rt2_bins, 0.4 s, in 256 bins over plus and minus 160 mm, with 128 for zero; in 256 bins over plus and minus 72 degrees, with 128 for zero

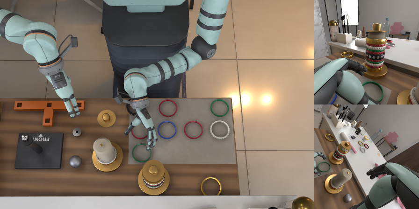R 444 -208 312, 0 0 -100, 94 34 0, 81, tips 13 -10 103, 18 89 104, 3 90 105. L 497 -29 62, 63 -39 -67, -58 -81 -8, 81, tips 13 8 104, 18 -86 105, 4 -87 105. Base. Camera 848 33 1283, -37 0 -93, 1 100 0

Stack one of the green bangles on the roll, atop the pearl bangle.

0 128 128 128 128 128 128 0 128 128 128 128 128 128 128 128 128 125 143 126 128 128 145 0 128 128 128 128 128 128 128 128 128 128 128 128
